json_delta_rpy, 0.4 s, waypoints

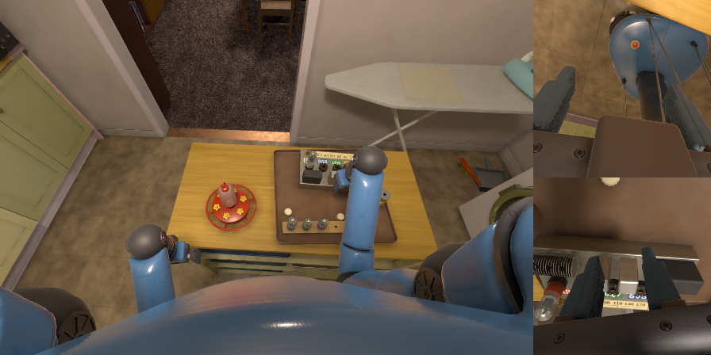R 425 -302 155, 18 -5 -98, -6 100 -6, 41. L 248 241 117, 0 0 -100, 0 -100 0, 94. Base. Camera 96 -6 836, 50 -5 -86, -10 -100 0

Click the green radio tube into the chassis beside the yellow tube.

{"right": {"position": {"x": -39.1, "y": 53.9, "z": -11.8}, "rotation": {"roll": 8.8, "pitch": 3.7, "yaw": -47.6}}, "left": {"position": {"x": 0.2, "y": -0.1, "z": -0.1}}, "base": {"forward": 0.1, "left": 0.0, "turn_left": 0.0}}
